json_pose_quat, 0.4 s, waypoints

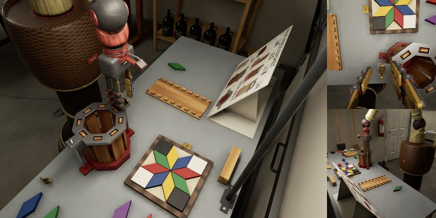R 546 -188 197, 0 1 -100, 3 -100 -1, 48. Base. Camera 908 -548 719, -33 57 -75, 84 53 3
{"arm": {"position": [0.546, -0.188, 0.197], "rotation": [0.005, -1.000, -0.013, -0.001], "gripper": 0.048}, "base": [0.000, 0.000, 0.000]}

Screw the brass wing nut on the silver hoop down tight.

{"arm": {"rotation": [0.005, -0.900, -0.435, -0.005]}}
